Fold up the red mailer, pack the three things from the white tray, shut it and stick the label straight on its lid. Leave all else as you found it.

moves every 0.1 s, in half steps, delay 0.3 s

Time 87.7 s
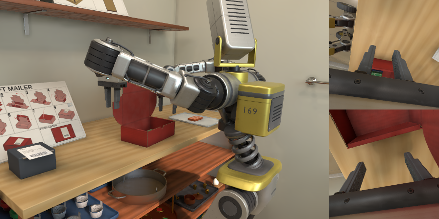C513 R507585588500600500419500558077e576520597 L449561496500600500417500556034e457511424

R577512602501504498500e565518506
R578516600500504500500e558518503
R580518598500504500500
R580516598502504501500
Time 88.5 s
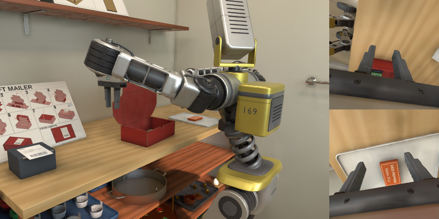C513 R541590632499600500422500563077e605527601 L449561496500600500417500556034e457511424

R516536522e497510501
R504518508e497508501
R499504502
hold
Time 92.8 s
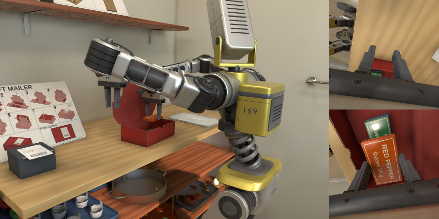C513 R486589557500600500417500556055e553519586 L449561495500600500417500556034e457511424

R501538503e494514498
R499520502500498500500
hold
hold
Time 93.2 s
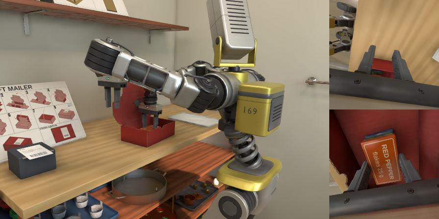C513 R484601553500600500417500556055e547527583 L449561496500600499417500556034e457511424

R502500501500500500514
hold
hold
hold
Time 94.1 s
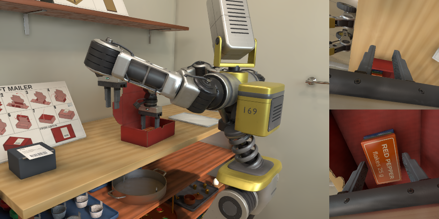C513 R484602553500600500417500555069e547527583 L449561496500600500417500556034e457511424

R500440500e506468495
R500480500e501492498
R500500500
hold
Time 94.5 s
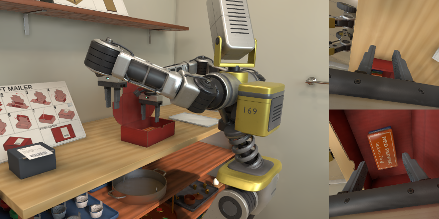C513 R484586554500600500417500555069e549519582 L449561496500600500417500556034e457511424

R500492500502500501473 L500498508503500499500
R505450512506500508500 L489492555518500489500
R507406523510500516500 L479486607534498477500
R510384528511500518500e550438509 L477484633542498473500
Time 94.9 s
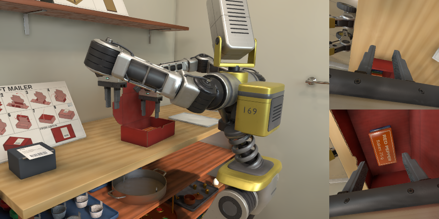C513 R484583554500600500417500555069e549518582 L449561496500600499417500556034e457511424

R512382529511500518500e547436502 L478490629541498475500
R508382528513500519500e544444499 L481514595526498483500
R501384532513500519500e537452495 L488534557
R477392539511500518500e517462484 L494528525
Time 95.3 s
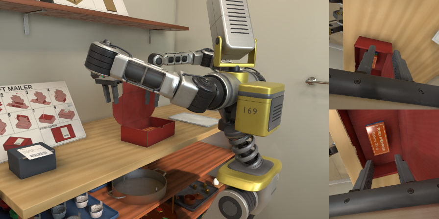C513 R485567558490599506417489555042e556509584 L446558515514597520417500555034e455513434

R453402548512500516500e494474477 L498510508
R430430556509500511500e464490468
R416460560e441504461
R425492554e440516464
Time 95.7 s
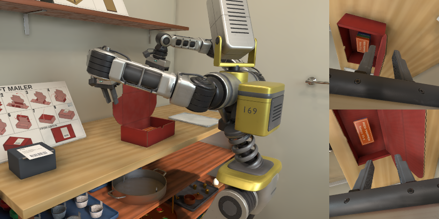C513 R484541565476596515420472553042e564498583 L443563529521593530416501555034e453517443

R444506539
R469508520
hold
hold
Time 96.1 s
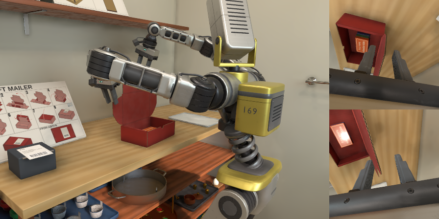C513 R469531577472594518421467552042e553498575 L443563529521593531416500555034e453517443

hold
L504522508
L508542515499500497500
L508540515
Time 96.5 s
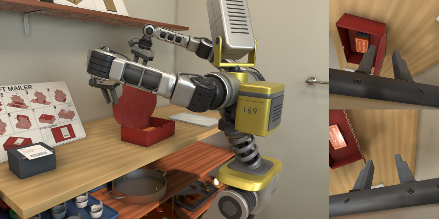C513 R465532579472594519421466552042e550500573 L443563529521593531416500555034e453517443

R499504502 L503526509
R495516503 L503512503
R490530505 L502504501500500500466
R489534507
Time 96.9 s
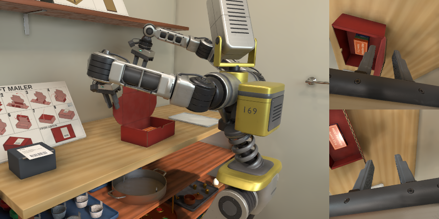C513 R465532579472594519422466552042e550500573 L444569531522593530416502555034e452519445

R494530505
R516518490 L503502499502500501500
R537510476 L503504499501500503500
R547514471499500497500e540488525
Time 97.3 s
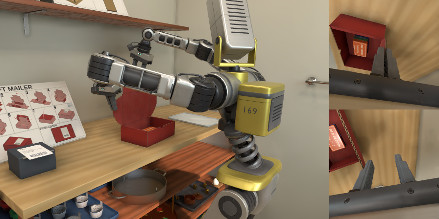C513 R463537580472594519422466552042e549503574 L444571532522593530416502555002e452520446

R545528470496498492500 L500504500500500500500
R537546476492500487500
R529560482487500481500
R518574489483500474500
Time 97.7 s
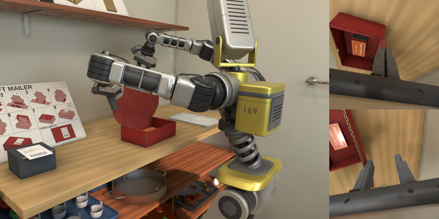C513 R469540576472594519422466552041e555502579 L445571532520593531416499555002e452520445

R507576498484500472500
R499574502484500472500
R496566505486500477500e461536486
R488548511492498485500e468524482
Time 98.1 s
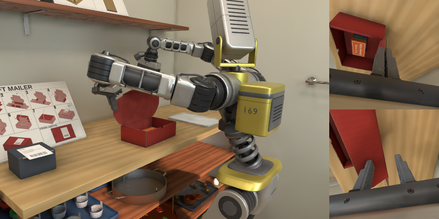C513 R476550572484598510418481554042e555506581 L445571532520593531416499555002e452520445

R479524514497498495466
R482508511
hold
R498502499
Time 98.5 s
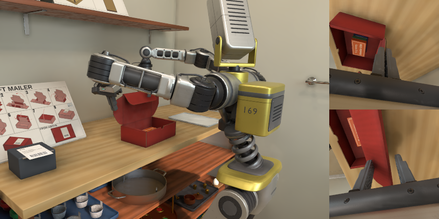C513 R475562572500600500416500555042e547513578 L445571532520593531416500555002e452520445

R501502498
R509498492
R517492486500500500534
R514474490
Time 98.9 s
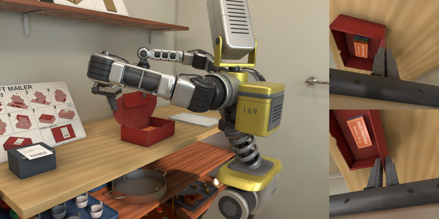C513 R473563574500600500416500555007e545514577 L445571532520593531416500555002e452520445

R506456502 L500504500500500500500
R504450528
R512452554497500501493
R534468573487500508500
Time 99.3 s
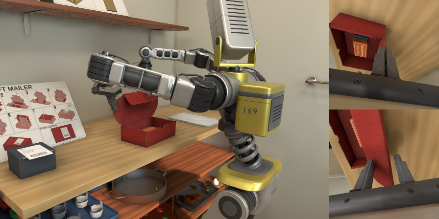C513 R476560572500600500416500555041e547512578 L445571532520593531416500555002e452520445

R551488585477500514500e571508560
R554512588472500516500
R546530581471500518500
R530558560471500518500
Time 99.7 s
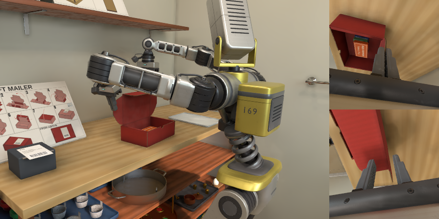C513 R480551582497600496416500555034e552510581 L445571531521593531416500555002e452520445

R513576533474500517500
R500572506484500512500
R492554491e508522509
R491534489
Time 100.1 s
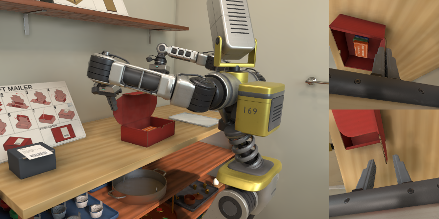C513 R489557599484596475416500555034e566518593 L445571532520593531416500555002e452520445

R494522492
R497512497
R498504499500500500466
hold
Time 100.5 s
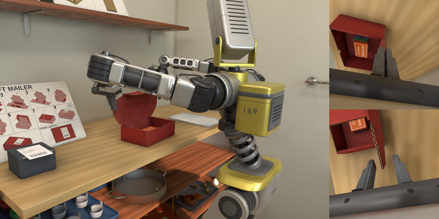C513 R489569598479593468416500555034e569525596 L445571531520593531416500555002e452520445

hold
hold
R500500500
hold
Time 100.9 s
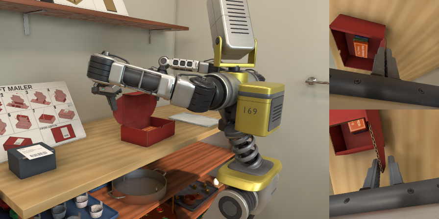C513 R488571598479593468416500555003e569526596 L445571531520593531416500555002e452520445

hold
R509502492500528500500 L512504495500474500500
R517504484501556498500 L524504491500444500500e506478462
R523504474501572498500 L532504491500426500500e513458464
R520502469501580498500 L535504494501420498500e517450478
R515502465501584498500e544464501 L538504499499416497500
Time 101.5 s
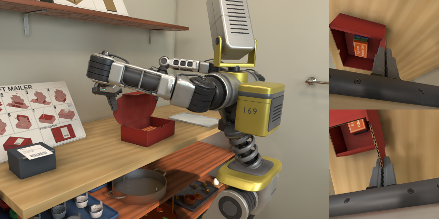C513 R489571598477593470421500561002e572526597 L445571531518593533413500549002e452519443

R509502463499584497500e521458494 L540502506498414499500
R504502461499586497500e500454487 L538504512498414499500
R497502461499586497500 L536504518498414499500
R494502460501586498500 L533504523500414500500
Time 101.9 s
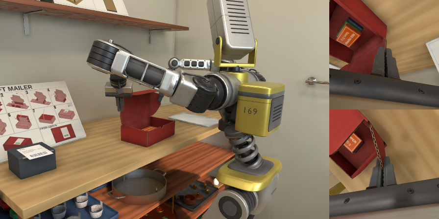C513 R494571591464592488468499595002e586521600 L453571529497593538400500492002e456510437

R489504463502580501500 L528504523502418501500
R491508470502568507500 L525508520506430506500
R498516480511540520500e481478486 L520516510515458519500
R507526490520514531500e506496500 L513526498521486532500
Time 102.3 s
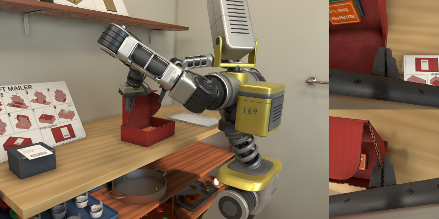C513 R494571583463592513532500595002e582512596 L461571533475592528425500434002e462498450

R510532495525502535500e512514510 L511532493524498537500e512496529
R507534498526500537500 L508534494524500539500e503516543
R503536503525498535500 L501536496522502538500e491538548
R501532504524494531500 L498532499518506535500e486548546
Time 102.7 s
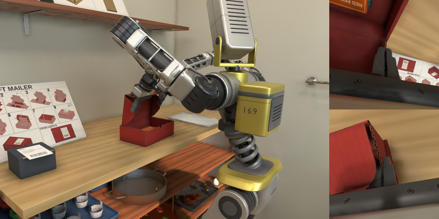C513 R493574578456584532560501580002e578507594 L465574535453584528451501413002e469492461

R501522504516492517500 L496522499509508524500e487536527
R501512504509492505516 L496510499501508511500e488520505
L496504499497506503500e492508493
R499502502501498498500
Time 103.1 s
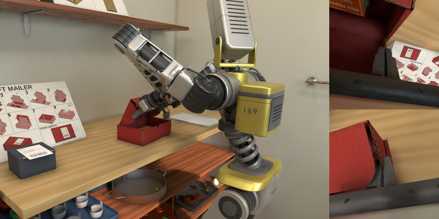C513 R495580578434561545558502582002e579515597 L466580534433561542448502415002e467498470

R499500504
R502502501499500497500
R514520494492500487500
R533534489484500476500
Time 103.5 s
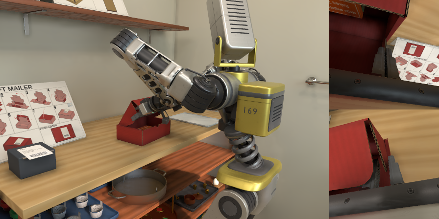C513 R495582578431557545554499584018e579517597 L465581533432557546444500417002e466501470

R550522509483500474500e550502509
R558498531487496475500e582498511
R539470535496478474500
R516452528503456471500
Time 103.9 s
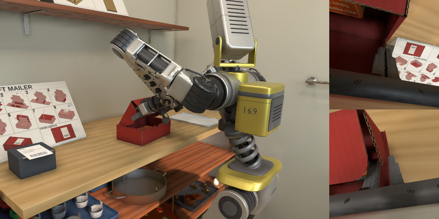C513 R498585577437566541554499584018e581517598 L465581533432557546444500417002e466501470

R500442521506444468540
R491438514506440468540
R483434507506438466530e492476491
R472434495507434464500e458484493
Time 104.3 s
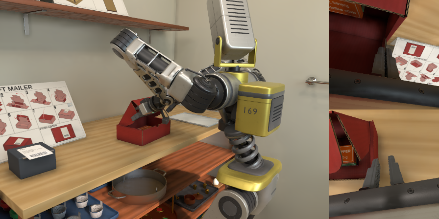C513 R507580583446579529539493592018e597513598 L465581533432557546444500417002e466501470

R458436479509426459500
R450444457509420457500
R447458442509418457500
R447476433509420459500
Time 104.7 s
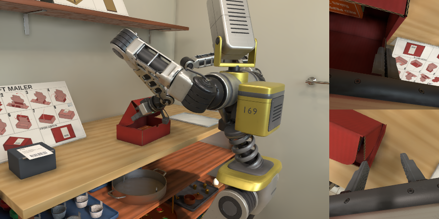C513 R503566585458590510492485598062e596507596 L465581533432557546444500417002e466501470

R447490427508422461500e370494439
R456498434505444470500e398496439
R464498449502476486500
R478500470
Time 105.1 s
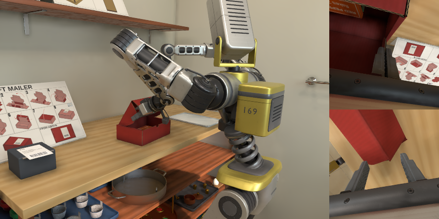C513 R492556574486599499434491574062e570502588 L465581533432557546444500417002e466501470

R491500489
R498500499501500503500
hold
hold
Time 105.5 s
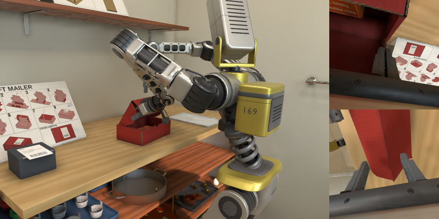C513 R484556562501600500416501555062e554502578 L465581533432557546444500417002e466501470

R497516501
R497540503500502500500
R497552503
R499546504 L500502500498500499516
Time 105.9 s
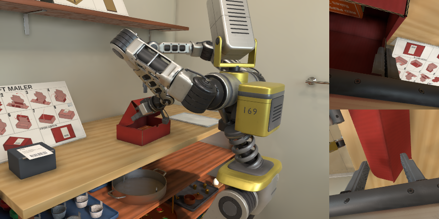C513 R484556562500600500416500555062e554502578 L465581533432557546444500417002e466501470

R499528502
R500512500
L508512494494500492500
L522532482488500479500
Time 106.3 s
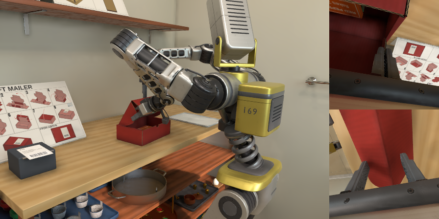C513 R484565562500600500417500555062e554506580 L465582533432557545444500417016e466501470

L519528460485498474500e476510461
L501508437484500476500e463516417
L478500443496502472500e449536373
L458510468510504461500e456550352
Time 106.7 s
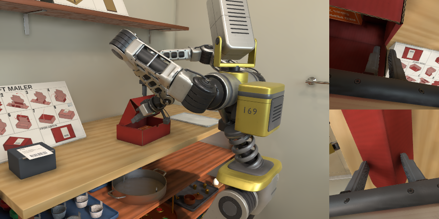C513 R484566563499600501417499556063e554507581 L468585532436564543444500417018e465502469

L448518486519504453540e475552358
R506512495 L458522500518502464540e487548406
R516526490e506500506 L477530512511500485540e488546471
R518540489503500505500e513498510 L491534514503500497540e488540505
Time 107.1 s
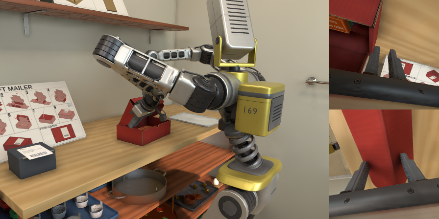C513 R484566563499600501417499556063e554506581 L464587521454578541444510418018e456509445

R515546492510502516500 L498526508500500500540e491532508
R511548493513500519500 L499516502500500500540e495522503
R505546497512500516500 L500506500500500500537
R499542502508500513500
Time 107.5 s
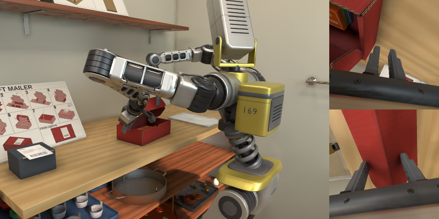C513 R486571561498600502417497556063e555506582 L458593523467581549446526420018e453518434

R497538503507500511500 L499500502
R498530499507500511500
R503526499507500511500
R506524495505500510497
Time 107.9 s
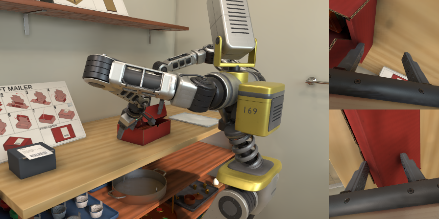C513 R487580560485598511419481555063e558506584 L458595522467581548446526420075e452521434

R508522494504500508515
R513516492498500499500
R516508488492500491521
R516508490487500481500
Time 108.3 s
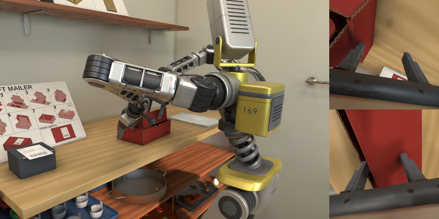C513 R487585560476596517421471553061e559506584 L458595523467581548446526420075e452521435

R516514490482500471500e485518500
R511518491480498471500e480524498
R508518494481498473500 L500500500
R504518495487500481500
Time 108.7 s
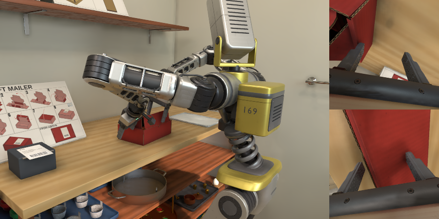C513 R490587558481597513420477555082e559508585 L458595523467581548446526420075e452521435

R503520497495500490500
R501520498
R501518498
R501514498
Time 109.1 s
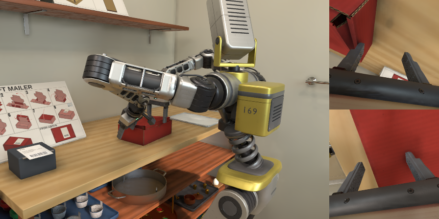C513 R492590557498600501417498556082e555512585 L458595523467581548446526420075e452521435

hold
hold
R499468510496498499500 L500480500
R499432525492496500460e529476509 L495458494499502502460
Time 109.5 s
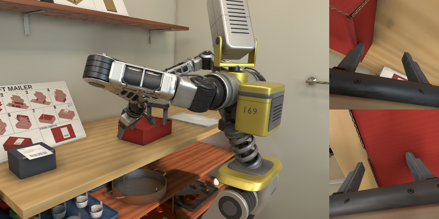C513 R492592557499600501417498556082e554514585 L458595523467581548446526420075e452521435

R495428555481486507460 L482444465492512512460e513488445
R495452578471476514460 L467444431481526521460e520498410
R492470592465474518468 L454454412471538533487e526514397
R491474596464474520500 L449466407464546541500e530528398
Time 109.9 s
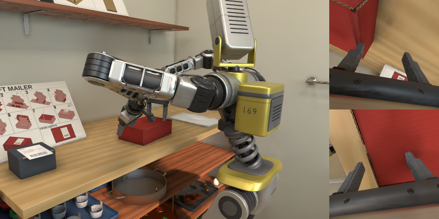C513 R492586560499600499416499555070e557511586 L457591522467581548446526420074e453519433

R493476596466472521500 L447482402461550544500e537542403
R494478592467472519500 L443492401461552544500e546554399
R496482574472478514500 L443500401461552544500e555568404
R497486551482484511500 L443502401460552546500
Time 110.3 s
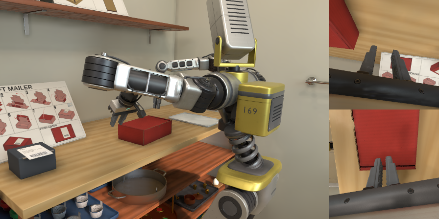C513 R490577578489596474408500539009e568519594 L449580505460581542424497435030e458522412

R498492527491490508500 L443500401460552546500
L443498401461552544500
L444500403461552544500e593564437
L444500403461550544500
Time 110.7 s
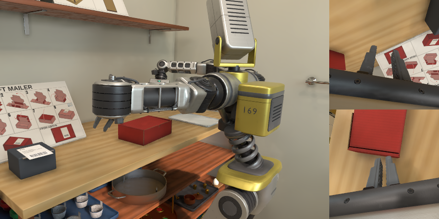C513 R490573594484586452403495523009e566527595 L436580484449577537414455475030e470535391

L446498406464548541500
R499500502 L446500406470542537500e576526471
L439508412482524524500e547514485
L437518428493508508500e517500493
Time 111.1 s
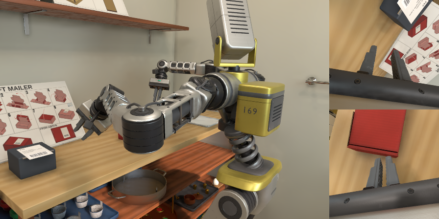C513 R490572595484586451403494522009e565527595 L424579463439569539433429521030e490548377

L446528466497502501500e484494505
L460530500e470490509
L478520510
hold
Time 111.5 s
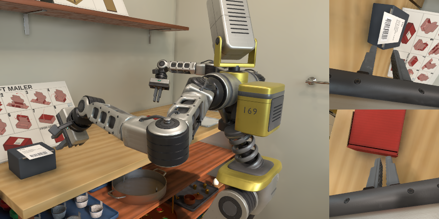C513 R490572596484586451403494522009e565527595 L411581444435563542453423543030e501551373

hold
hold
L476520509500498500500
L453538517
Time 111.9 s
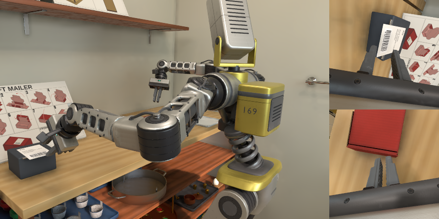C513 R489572596484586451403494522009e565527595 L406585444435563542453423544030e496549374

L452540519500498500500
L468530515
L484516510
L494504505
